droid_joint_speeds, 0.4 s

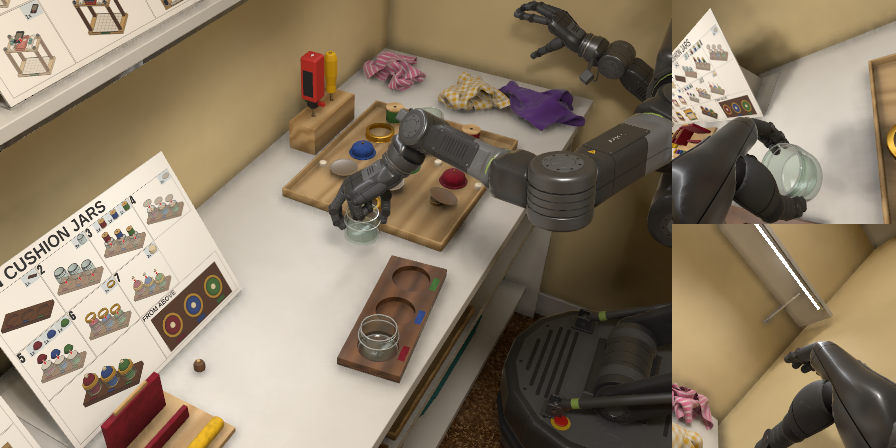R joints -19 10 16 141 3 -18 2, 411 -321 182, 89 -22 -41, 43 9 90, 96, tips 15 -12 123, 21 106 124, 4 106 125, -13 107 122, -28 104 102. L joints 102 71 -107 104 -126 67 -104, 514 426 102, 0 0 -100, -85 -53 0, 63, tips 15 -8 124, 24 -86 125, 6 -85 125, -10 -42 56, -22 -42 51. Torso joints 262. Base. Camera 44 1491 1025, 34 -70 -63, -90 -44 0

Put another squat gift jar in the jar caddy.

[0.00, 0.00, 0.00, 0.00, 0.00, 0.00, 0.00, 0.00, 0.000, 0.000, 0.000, 0.000, 0.000, 0.000, 0.000, 0.000, 0.000, 0.000, 0.000, 0.000, 0.000, 0.000, 0.000, 0.01, 0.67, 0.05, 0.26, 0.01, -0.14, -0.41, 0.50, 0.000, 0.000, 0.000, 0.000, 0.000, 0.000, 0.000, 0.000, 0.000, 0.000, 0.000, 0.000, 0.000, 0.000, 0.000, 0.000, 0.000, 0.000, 0.000]
